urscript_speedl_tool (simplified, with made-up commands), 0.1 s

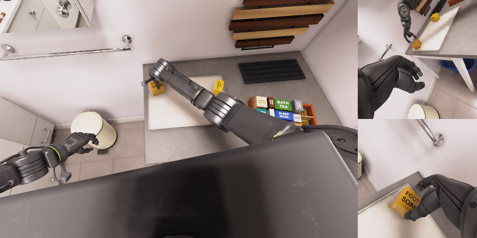R -118 643 493, 0 100 0, -41 0 91, 66, tips 13 0 105, 20 78 106, 6 78 106, -8 34 55, -18 33 50. L -331 589 148, 4 99 9, -44 10 -89, 12, tips 13 -26 105, 20 -52 105, 6 -51 105, -9 -34 56, -18 -33 50. Base. Head -12 66. Camera 730, 0 91 41, 100 0 0

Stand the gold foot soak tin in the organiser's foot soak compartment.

right: speedl(in_tool([0.000, 0.000, 0.000, 0.00, 0.00, 0.00]), a=5)
right: rq_move(45)
right: set_thumb([0.000, 0.000, 0.000])
right: set_index([0.000, 0.000, 0.000])
right: set_middle([0.000, 0.000, 0.000])
right: set_ring([0.000, 0.000, 0.000])
right: set_little([0.000, 0.000, 0.000])
left: speedl(in_tool([0.000, 0.000, 0.000, 0.00, 0.00, 0.00]), a=5)
left: rq_move(217)
left: set_thumb([0.000, 0.000, 0.000])
left: set_index([0.000, 0.000, 0.000])
left: set_middle([0.000, 0.000, 0.000])
left: set_ring([0.000, 0.000, 0.000])
left: set_little([0.000, 0.000, 0.000])
set_base([0.000, 0.000, 0.00])
set_head([0.00, 0.00])
